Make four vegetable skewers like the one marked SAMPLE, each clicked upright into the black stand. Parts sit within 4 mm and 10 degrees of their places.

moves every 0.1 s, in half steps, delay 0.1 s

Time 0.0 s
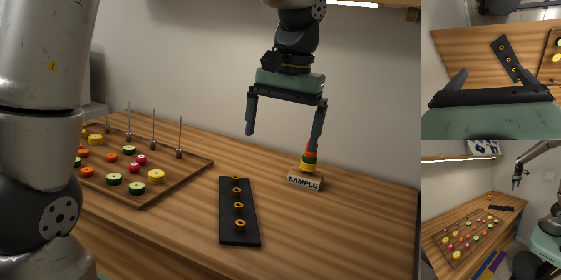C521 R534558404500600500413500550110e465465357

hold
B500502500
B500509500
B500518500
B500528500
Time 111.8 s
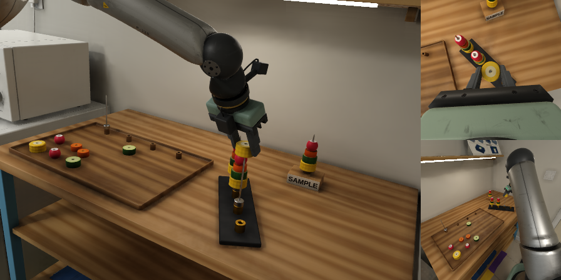C521 R523572428534587537574500433040e419494421

R500520500
R500528500
R500540500
R500550500
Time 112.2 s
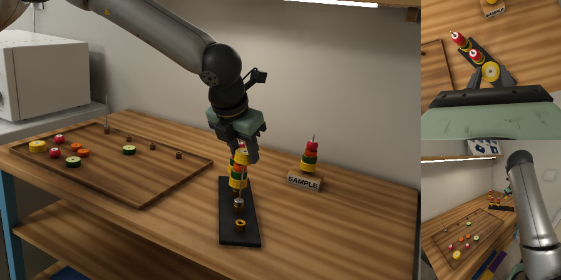C521 R523578428534587537574500433040e420495421

R500558500
R500560500
R500562500
R500558500
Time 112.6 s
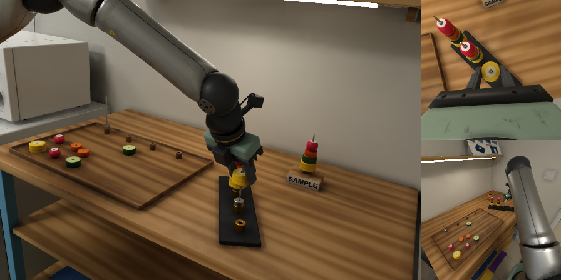C521 R523591428534587537574500433040e423499421

R499548501
R500532500
R500518500
R500510500
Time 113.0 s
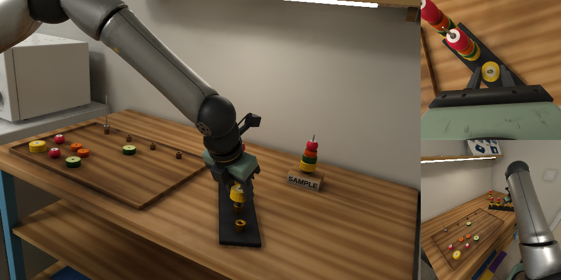C521 R523599428534587537574500433040e427503421

hold
hold
R500502500500500500514
hold
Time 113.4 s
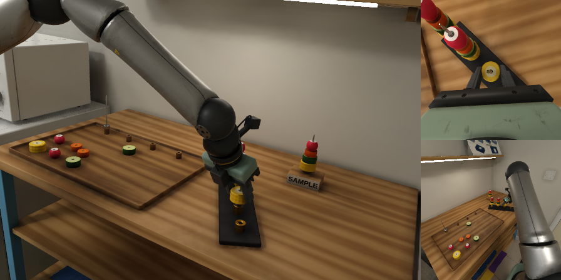C521 R523601428534587537574500433040e427504421

hold
hold
R499496499
R493484493
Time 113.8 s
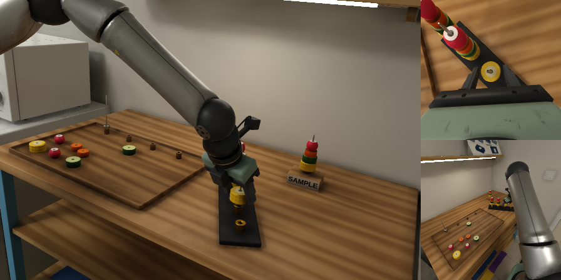C521 R523601428534587537574500433054e427504421

R486470486
R472454483
R459446487500498500500e459454501
R439450515500494500500
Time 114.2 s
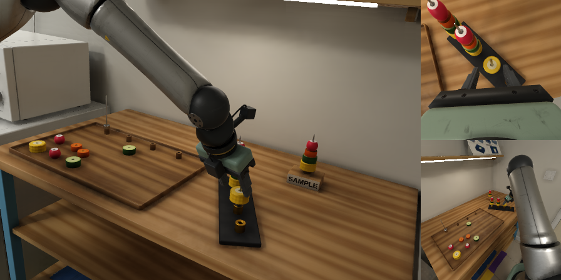C521 R520595425534587537574500433054e423498419

R426466545500490503500
R422484566500484503500
R426500576500482500500
R429506582500480500500
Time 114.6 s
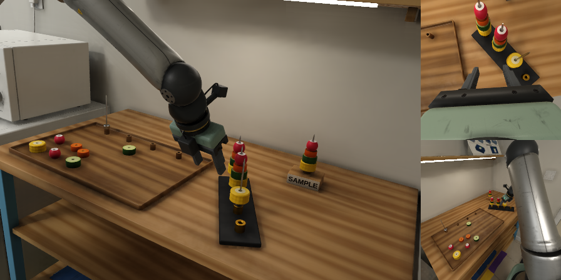C521 R505587433531587540579500438054e411487422

R429506582500478500500
R429508582499476501500
R431508580499476501500
R431508580501476501500
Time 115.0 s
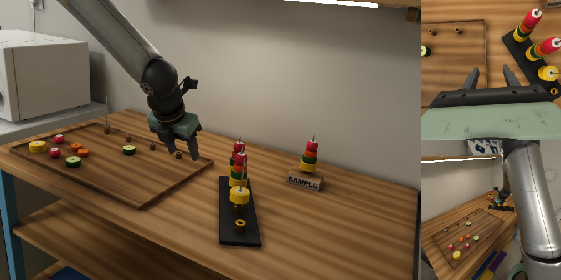C521 R487588453523587544589500454054e403482425

R431506580501478501500
R429508582500478500500
R429508582500478500500
R432506579500478500500
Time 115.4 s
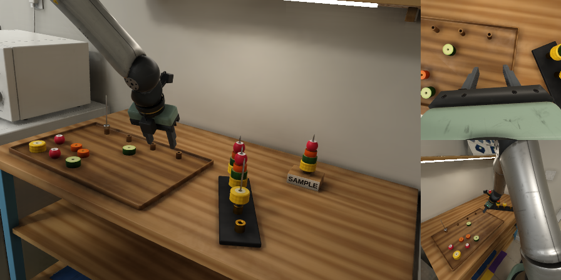C521 R473590469516587547595500468054e397480429

R432506582500480500500
R432506582500482500500
R431508580501484501500
R436512572501490501500
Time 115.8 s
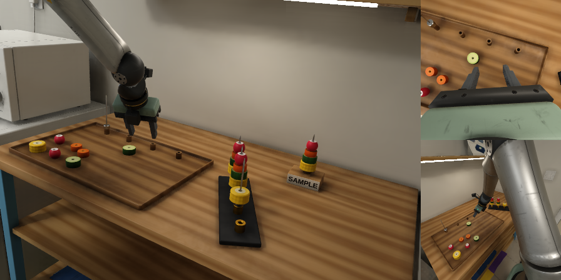C521 R456592489508587549599500485054e392479433

R446518562500496500500
R463526542
R479532524
R491526511
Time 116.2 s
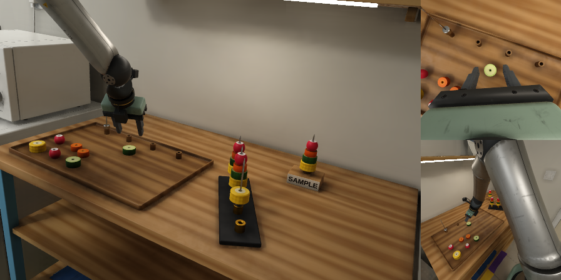C521 R446596501506587550599500488054e389480438

R499516504
R500508500
R500504500
hold
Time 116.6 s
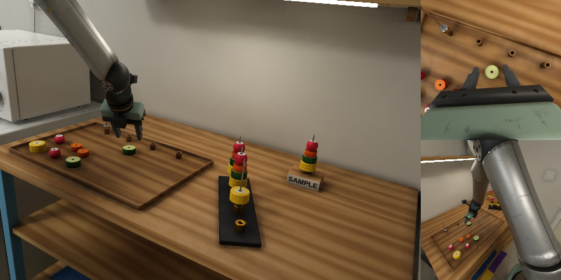C521 R445600502506587550599500488054e390482440

hold
R500520500
R500538500
R501542499
R499536499
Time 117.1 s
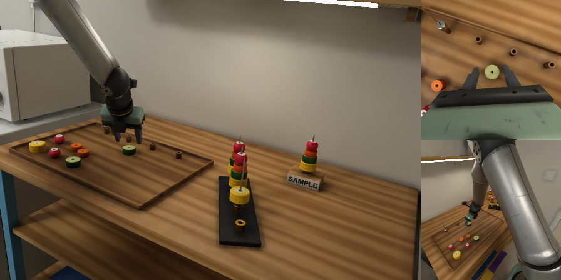C521 R445604502506587550599500488054e393484441

R500526500
R500514500500500500460
R500506500500500500460
R500504500500500500464
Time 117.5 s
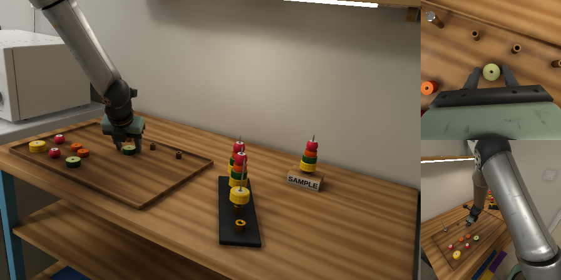C521 R445610502506587550599500488036e397487442

hold
hold
R500488500
R501470499
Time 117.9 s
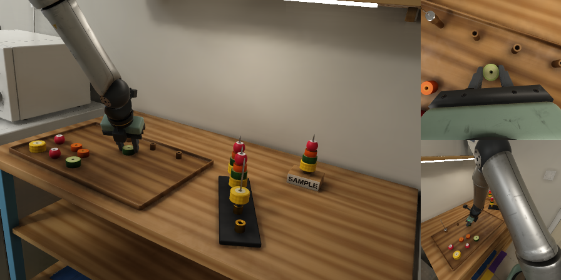C521 R445610502506587550599500488035e397487442

R508448492
R517434483500502500500
R533430468500508500500
R548434455500512500500
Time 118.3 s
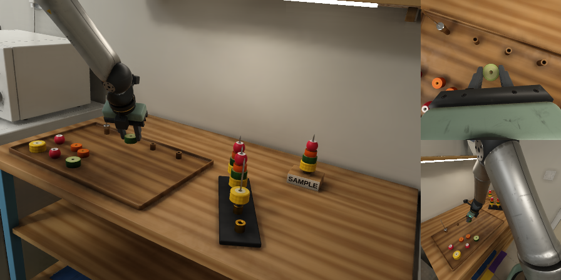C521 R448598499507586550599500486035e392482439

R561444445500514500500
R565456438499518501500
R568466435499520501500
R572472434500520500500
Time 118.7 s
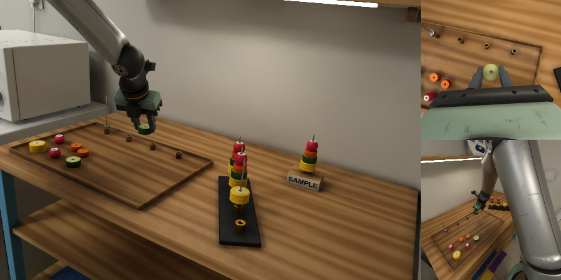C521 R462586487513587548597500474035e389478433

R571476432500520500500
R572478431500520500500
R571478432499522499500
R571478432499522499500
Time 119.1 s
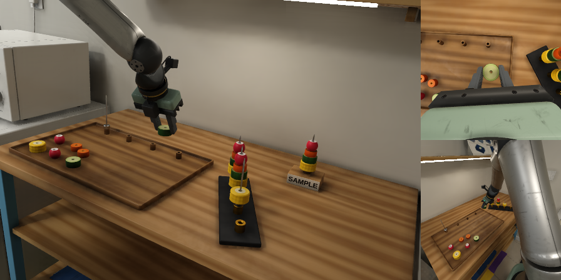C521 R478581471520587546591501459035e393478430

R571476432501522499500
R574478432501520499500
R571480432500520500500
R571482432500520500500
